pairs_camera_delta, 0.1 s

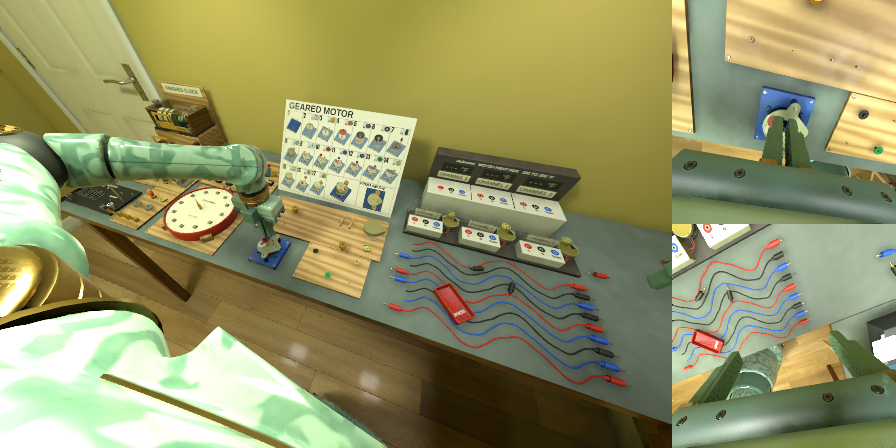R 526 104 307, 0 67 74, 87 37 -33, 110. L -183 20 607, 0 67 74, 94 25 -23, 5. Base. Camera 530, 0 -67 -74

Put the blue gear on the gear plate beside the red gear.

R: position x=+0 y=+0 z=+0 | L: position x=+0 y=+2 z=+3 grip=-5 | base forward=+0 left=+0 turn_left=+0.0
